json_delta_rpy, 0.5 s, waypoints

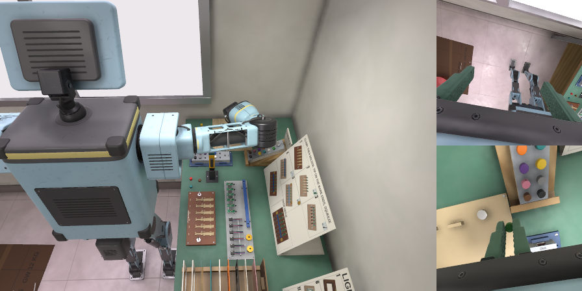R 329 -554 83, 0 -26 -96, -100 1 -1, 13. L 418 261 475, 0 0 -100, 0 -100 0, 110. Base. Camera -574 -401 1146, 63 -2 -77, -3 -100 0

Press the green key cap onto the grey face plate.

{"right": {"position": {"x": -55.5, "y": 96.5, "z": -3.7}, "rotation": {"roll": 0.1, "pitch": 0.2, "yaw": -0.1}, "grip": 0.00}, "left": {"position": {"x": 0.1, "y": 0.0, "z": 0.0}}, "base": {"forward": 0.1, "left": 0.0, "turn_left": 0.0}}
